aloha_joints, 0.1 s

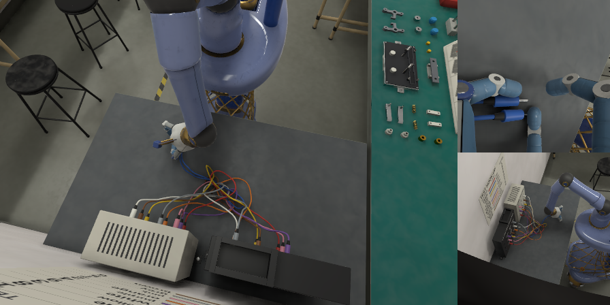R joints 4 51 12 119 124 -48 52, 379 -83 8, -24 -50 -83, -96 -1 28, 34, tips 0 -24 131, 22 12 133, -22 14 131. Torso joints 575. Base. Camera 727 165 809, -39 -7 -92, -22 98 2
[0.073, 0.882, 0.213, 2.069, 2.161, -0.837, 0.911, 0.24, 0.000, -0.024, 0.131, 0.022, 0.012, 0.133, -0.022, 0.014, 0.131, 0.575, 0.000, 0.000, 0.000]

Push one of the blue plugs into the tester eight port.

[0.080, 0.855, 0.225, 2.076, 2.182, -0.863, 0.885, 0.30, 0.000, -0.034, 0.134, 0.022, 0.012, 0.133, -0.027, 0.015, 0.133, 0.575, 0.000, 0.000, 0.000]
